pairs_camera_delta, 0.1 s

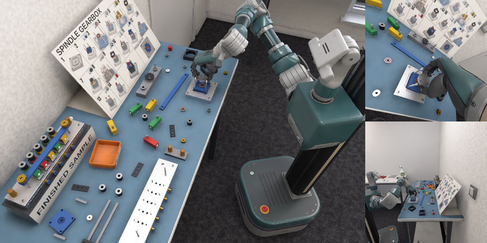R 82 -182 1188, 1 61 79, -89 -35 28, 34, tips 15 22 124, 23 71 125, 6 71 125, -10 42 56, -22 42 51. Base. Camera 915, 0 -61 -79

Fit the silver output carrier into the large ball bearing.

position x=+0 y=+1 z=+1 rotation rx=+0.0 ry=-0.2 rz=-0.4 grip=-15 thumb thumb_x=+1 thumb_y=+9 thumb_z=-2 index index_x=-1 index_y=-6 index_z=-1 middle middle_x=+0 middle_y=-5 middle_z=-1 ring ring_x=+0 ring_y=+0 ring_z=+0 little little_x=+0 little_y=+0 little_z=+0 | base forward=+0 left=+0 turn_left=+0.0
